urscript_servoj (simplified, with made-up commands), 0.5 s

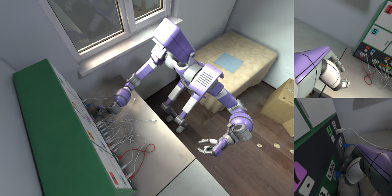R joints 85 17 -44 67 -11 -92 142, 727 -259 48, 74 -9 -67, -18 -98 -6, 1, tips 12 35 124, 16 57 127, 7 45 63, -10 43 56. L joints -4 36 66 126 95 -68 38, 357 402 163, 42 -73 -54, -86 -50 0, 12, tips 15 -27 124, 15 -66 126, 7 -43 74, -10 -40 66. Torso joints 344. Base. Camera 674 400 1006, -30 -45 -84, -76 64 -7
right: servoj([1.4803, 0.2949, -0.7648, 1.1703, -0.1976, -1.5978, 2.4863])
right: rq_move(252)
right: set_thumb([0.012, 0.035, 0.124])
right: set_index([0.016, 0.057, 0.127])
right: set_middle([0.007, 0.045, 0.063])
right: set_ring([-0.010, 0.043, 0.056])
left: servoj([-0.0660, 0.6368, 1.1586, 2.1981, 1.6573, -1.1818, 0.6551])
left: rq_move(222)
left: set_thumb([0.015, -0.027, 0.124])
left: set_index([0.015, -0.066, 0.126])
left: set_middle([0.007, -0.043, 0.074])
left: set_ring([-0.010, -0.040, 0.066])
set_torso([0.344])
set_base([0.000, 0.000, 0.0000])

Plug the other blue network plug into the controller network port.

right: servoj([1.4916, 0.2829, -0.7665, 1.1366, -0.1988, -1.5687, 2.4876])
right: rq_move(255)
right: set_thumb([0.018, 0.067, 0.110])
right: set_index([0.022, 0.022, 0.108])
left: servoj([-0.0643, 0.6405, 1.1536, 2.1949, 1.6545, -1.1797, 0.6566])
left: rq_move(221)
left: set_thumb([0.015, -0.027, 0.125])
left: set_middle([0.007, -0.044, 0.074])
set_base([0.000, 0.000, 0.0004])
